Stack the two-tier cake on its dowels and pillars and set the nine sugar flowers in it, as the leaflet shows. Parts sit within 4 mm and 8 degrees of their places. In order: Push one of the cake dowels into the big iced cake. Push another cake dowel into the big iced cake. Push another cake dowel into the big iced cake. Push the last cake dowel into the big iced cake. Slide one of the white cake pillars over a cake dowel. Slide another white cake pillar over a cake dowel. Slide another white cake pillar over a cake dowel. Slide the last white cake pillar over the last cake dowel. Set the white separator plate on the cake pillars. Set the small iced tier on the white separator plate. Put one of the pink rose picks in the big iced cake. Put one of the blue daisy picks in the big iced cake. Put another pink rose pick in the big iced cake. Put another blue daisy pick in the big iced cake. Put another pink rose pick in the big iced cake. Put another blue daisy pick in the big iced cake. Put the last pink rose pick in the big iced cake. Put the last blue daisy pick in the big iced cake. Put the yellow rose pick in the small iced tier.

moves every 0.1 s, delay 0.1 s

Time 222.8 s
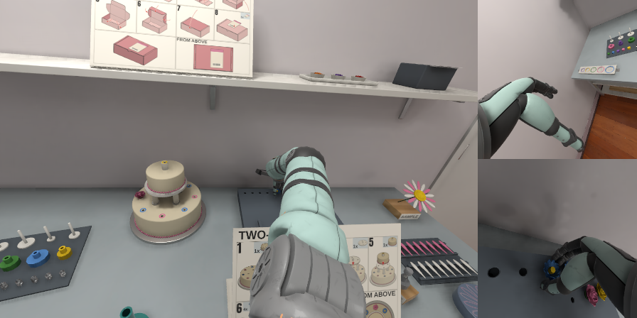C529 R559641433500600500556500583037t513515605i520564606m505565605e547558350 L379527178500600500591500459081t513510603i518411604m503410605e450508119 E434527

Ri500494500m500495500
Rt500505500i500494500m500495500
Rt500500499i500499500m500494500
Rt500503499i500498499m500499499
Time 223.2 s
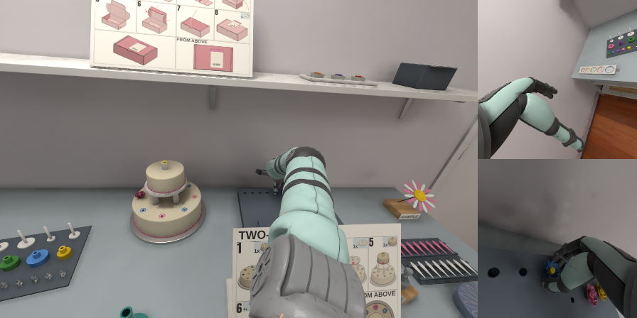C529 R559641433500600500556500583029t513517605i520559606m505560606e547558350 L379527178500600500591500459081t513510603i518411604m503410605e450508119 E434527

hold
R500495498
R500483498
R500471499
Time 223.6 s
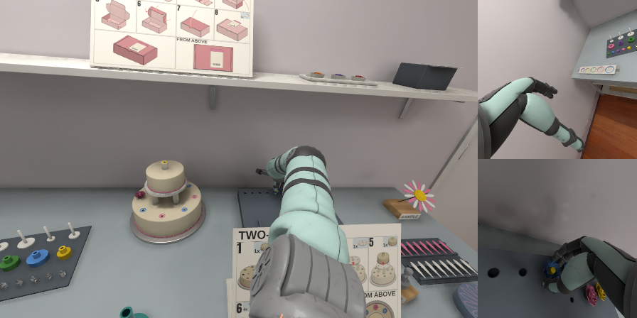C529 R558638433500600500556500583029t512517604i521559605m505560605e547555350 L379527178500600500591500459081t513510603i518411604m503410605e450508119 E434527

R501463499500497500500
R501460498500493500500
R499457498500488500500
R495457498500484500500
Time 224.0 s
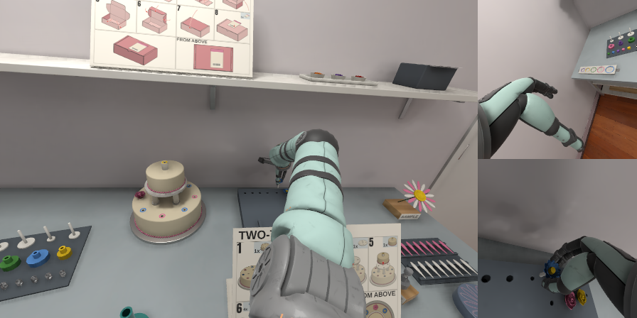C529 R558624433501600500549499587029t512517604i521559605m505560605e550546348 L379527178500600500591500459081t513510603i518411604m503410605e450508119 E434527

R483462496500482501500
R470471494499482501500
R462481493499482500500
R457490493500482500500
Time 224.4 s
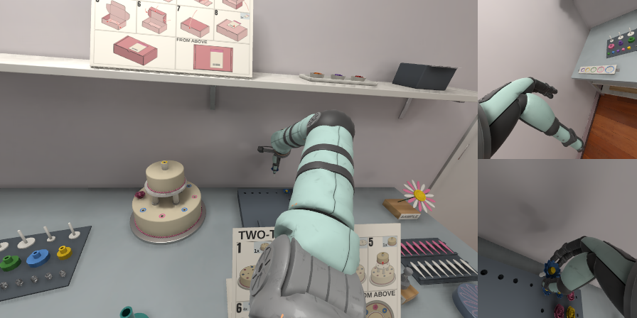C529 R549610432501600500524500597029t512517604i521559605m505560605e552534344 L379527178500600500591500459081t513510603i518411604m503410605e450508120 E434527

R456496492500482501500
R456498492500482501500
R456498492500482501500
R457497492500482501500
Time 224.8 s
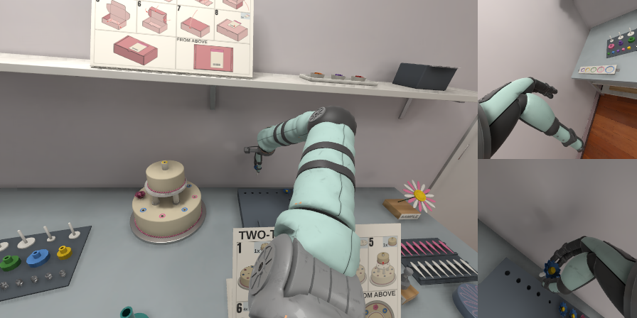C529 R527609429501600500493500600029t512517604i521559605m505560605e552532343 L379527178500600500591500459081t513510603i518411604m503410605e450508119 E434527

R457497492500482500500
R456498492500482500500
R456498492500482501500
R456498492500482501500
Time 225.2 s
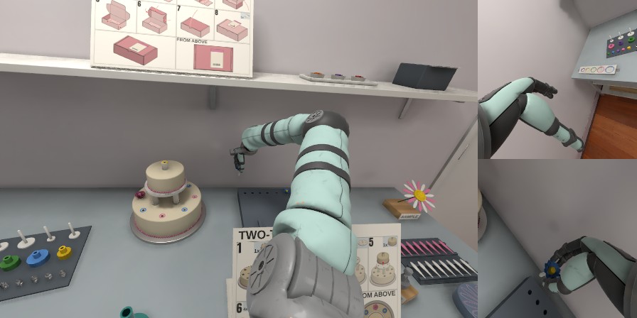C529 R509609426501600500469500595029t512517604i521559605m505560605e550534345 L379527178500600500591500459081t513510603i518411604m503410605e450508119 E434527

R457498492500482501500
R457498492500483501500t501503500i499498500
R457498492500483500500e483513509
R456498492500482500500e480514509
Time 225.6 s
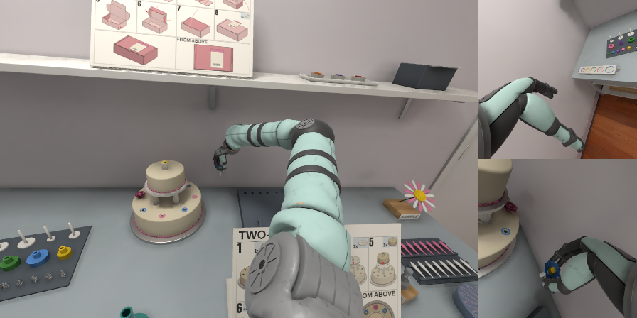C529 R490609423500600500445500583029t513517604i520559605m505560605e546541348 L379527178500600500591500459081t513510603i518411604m503410605e450508119 E434527

R456497493501482501500e479517509
R457498492501482501500
R458498492500483500500
R462499493500484500500
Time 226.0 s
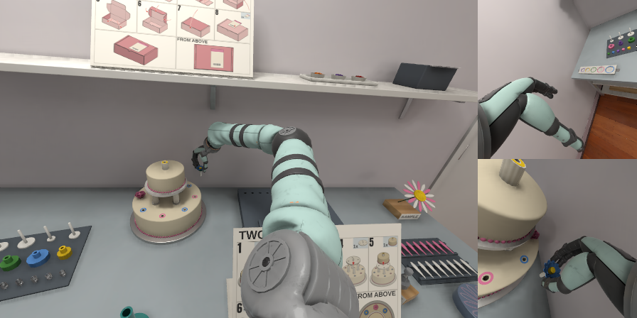C529 R470608420500600500424500564029t513517605i520559605m505560605e537547352 L379527178500600500591500459081t513510603i518411604m503410605e450508119 E434527

R475506495500489501500
R489513497500495501500
R497510498
hold
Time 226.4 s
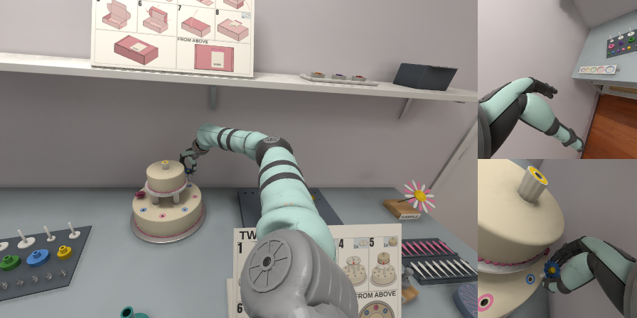C529 R461613419500600500415500553029t513517605i520559605m505560605e529555354 L380527178500600500591500459081t513510603i518411604m503410605e451508119 E434527

hold
hold
R501506496
R502514494
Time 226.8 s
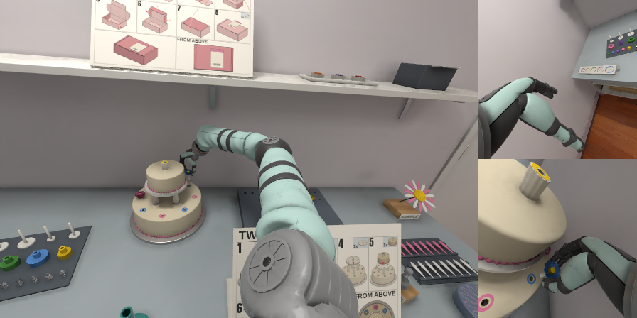C529 R460613419500600500415500553029t513517605i520559605m505560605e528555354 L380527178500600500591500459081t513510603i518411604m503410605e450508119 E434527

R502512496
R501508498
R501506499
R501506499
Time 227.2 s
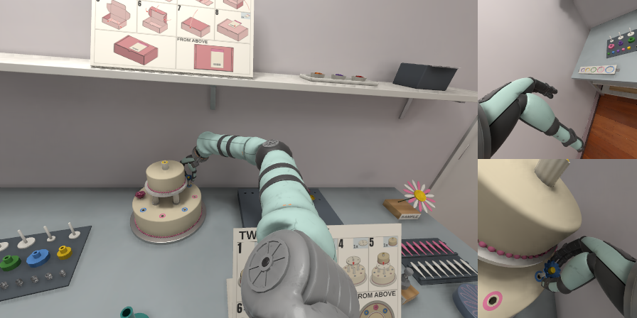C529 R461620417500600500415500553029t513517605i520559605m505560605e528558354 L380527178500600500591500459081t513510603i518411604m503410605e450508119 E434527

R500509500
R500512500
R501512500
R501511499
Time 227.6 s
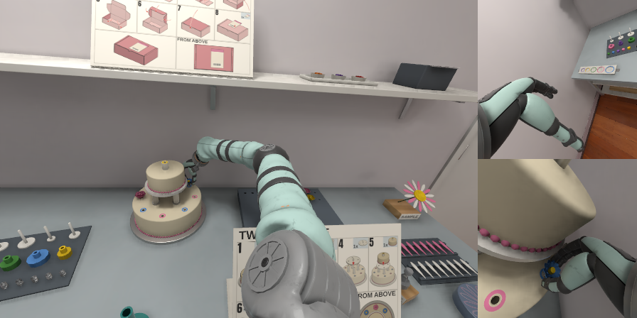C529 R461624418500600500415500553029t513517605i520559605m505560605e527560354 L380527178500600500591500459081t513510603i518411604m503410605e450508119 E434527

R501506499
R501500499
hold
hold
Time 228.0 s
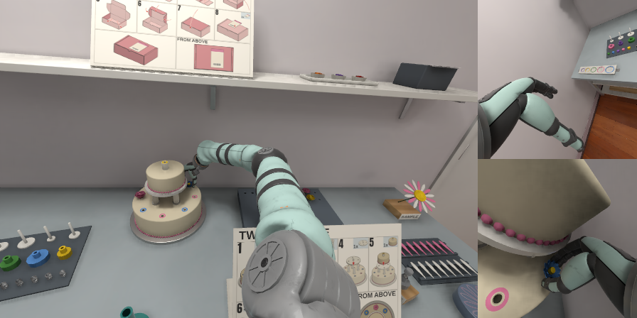C529 R461627418500600500415500553029t513517605i520559605m505560605e527562354 L380527178500600500591500459081t513510603i518411604m503410605e450508119 E434527

Rt500502500i500499500
Rt500501500
Rt500499500i500501500m500501500
Rt500499500i500501500m500502500
Rt500498500i500502500m500503500
Rt500497500i500503500m500503500
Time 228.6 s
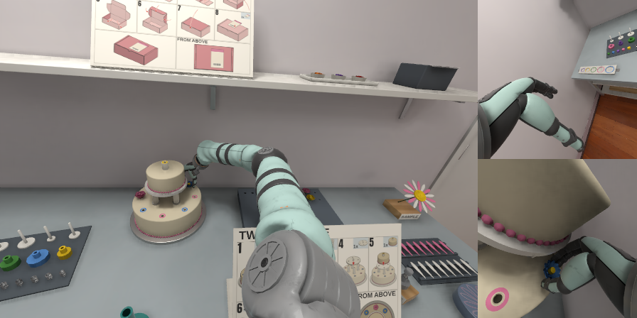C529 R461627418500600500415500553032t513516605i520561606m505561605e527562354 L380527178500600500591500459081t513510603i518411604m503410605e450508119 E434527

Rt500494500i500507500m500506500
Rt500494500i500508500m500506500
Rm500505500
Ri500503500
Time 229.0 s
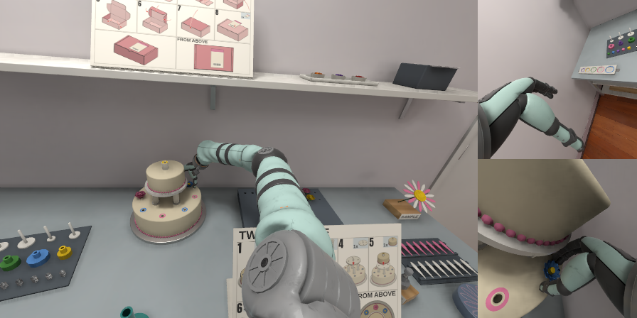C529 R461627418500600500415500553044t513511605i520568606m505567605e527562354 L380527178500600500591500459081t513510603i518411604m503410605e450508119 E434527

hold
hold
R501496499
R501485499
R501472499501501500500
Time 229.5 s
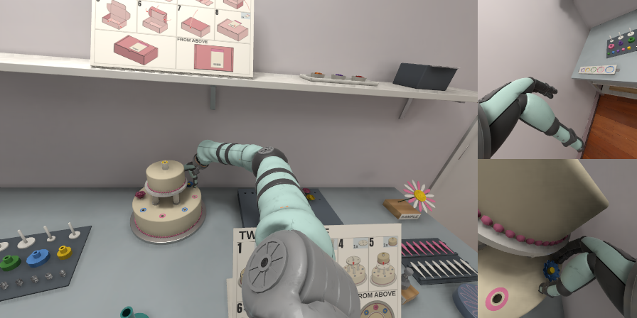C529 R461626418500600500415500553047t513509605i520569606m505569605e527562354 L380527178500600500591500459081t513510603i518411604m503410605e450508119 E434527

R506467499501507500500
R513468500500513500500
R524477502500516500500
R534488504500517500500
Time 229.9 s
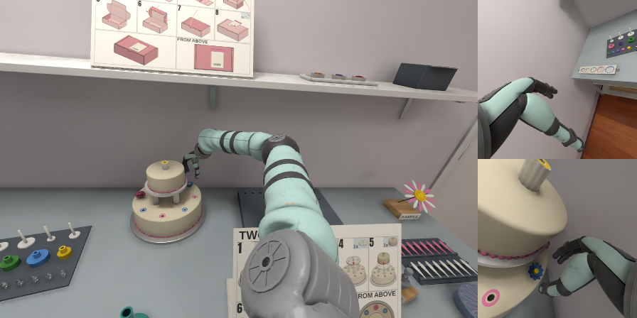C529 R467613419500600501426499567047t513509605i520569606m505569605e534551353 L380527178500600500591500459081t513510603i518411604m503410605e450508119 E434527

R539495505499517500500
R540497506500517500500
R537498506500516500500
R532498504500514500500
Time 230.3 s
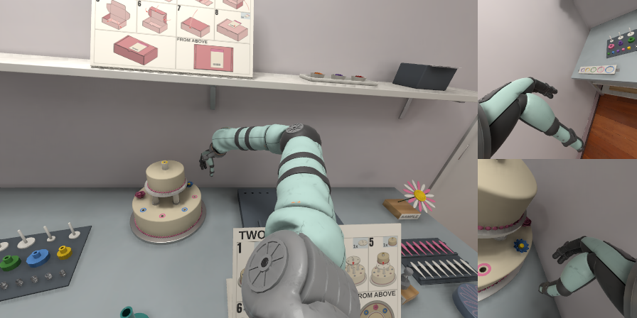C529 R483612421500600501445499584047t513509605i520569606m505569605e543543350 L379527178500600500591500459081t513510603i518411604m503410605e450508119 E434527

R519498502500508500500
hold
R501498499
hold
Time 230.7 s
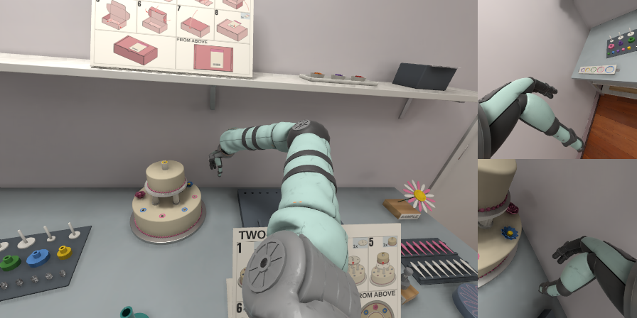C529 R488612422500600501452499587047t513509605i520569606m505569605e544542349 L379527178500600500591500459081t513510603i518411604m503410605e450508119 E434527

B499500500
B493496500
B481489500
B468481501
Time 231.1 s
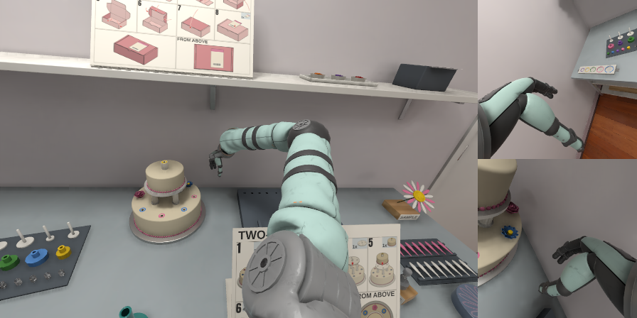C529 R489612422501600501451500587047t513509605i520569606m505569605e546542349 L380528178500600500591500459081t513510603i518411604m503410605e451508119 E434527

B459476501
B454474500
B454474500
B458476501
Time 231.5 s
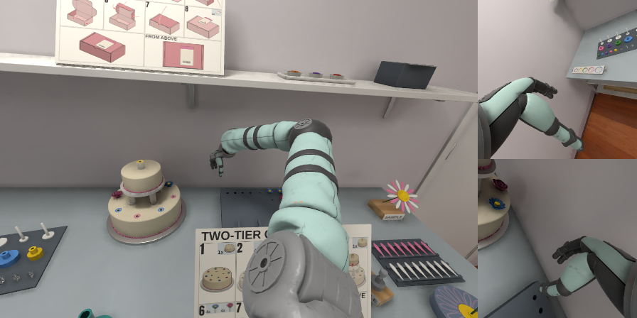C529 R489611422500600501451499587047t513509605i520569606m505569605e541541348 L380526178499600500591501459081t513510603i518411604m503410605e447508118 E434527

B468481501
B480489500
hold
hold
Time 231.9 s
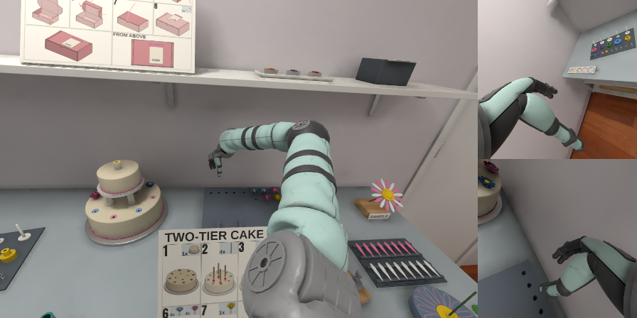C529 R487612422499600500451499587047t513509605i520569606m505569605e541542349 L379526178499600500591501459081t513510603i518411604m503410605e447508119 E434527

hold
hold
hold
hold
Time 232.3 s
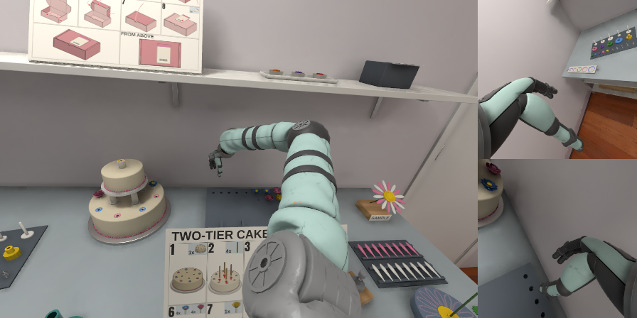C529 R489612422500600501451500587047t513509605i520569606m505569605e546542349 L380527178500600500591500459081t513510603i518411604m503410605e451508120 E434527

hold
hold
hold
R513499501500507500500
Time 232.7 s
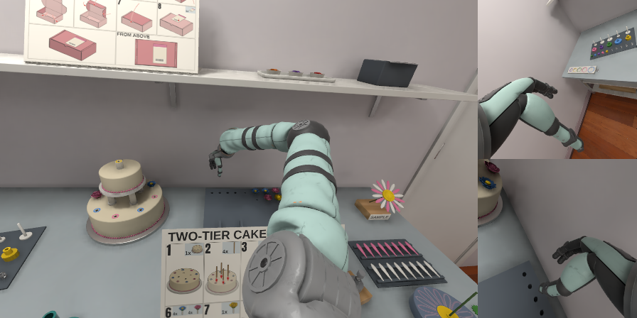C529 R488612422500600500451500587047t513509605i520569606m505569605e544542349 L379527178500600500591500459081t513510603i518411604m503410605e450508119 E434527

R529500503500514500500
R536500505500516500500
R537501505500517500500
R536501505500518500500
